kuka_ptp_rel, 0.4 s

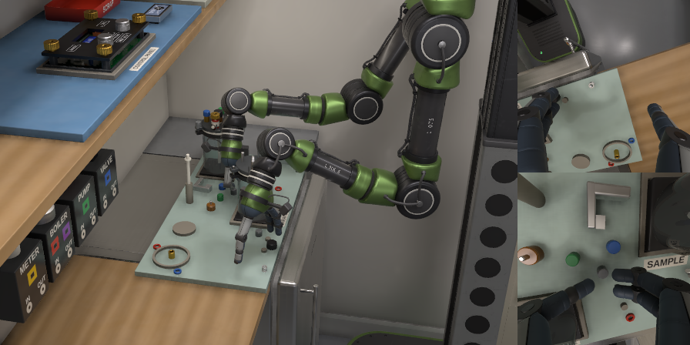R joints -21 22 78 29 -88 113, 569 1 47, 0 -15 -99, 0 -99 15, 21, tips 0 -20 130, 12 19 130, -12 19 131. L joints 13 -5 122 -31 -91 -134, 427 358 113, 0 -1 -100, 40 92 -1, 126, tips 0 72 145, 12 -71 147, -12 -71 147. Torso joints 699. Base. Camera 124 1795 1117, 18 -85 -49, -98 -21 0

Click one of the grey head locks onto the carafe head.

R: GRIP(21.0)
L: PTP_REL {A1 0.24, A2 -0.11, A3 -0.41, A4 0.11, A5 0.56, A6 0.09}
